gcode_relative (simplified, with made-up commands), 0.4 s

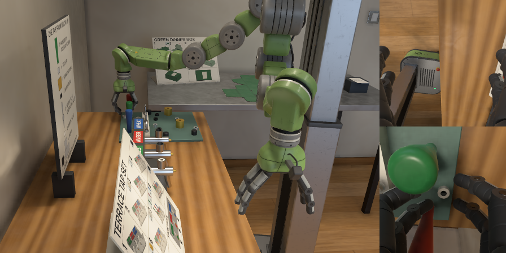R 637 -259 53, 0 0 -100, 96 30 0, 27, tips 18 -22 147, 18 21 146, -18 21 147, -18 -21 146. L 115 596 188, 0 0 -100, 99 13 0, 126, tips 18 74 147, 18 -74 147, -18 -74 147, -18 74 147. Base. Camera 278 1280 648, 4 -92 -39, -100 -6 4

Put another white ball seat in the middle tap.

T1 G91 G1 X1.0 Y-0.3 Z-20.3 A0.0 B0.0 C0.0 S27.3
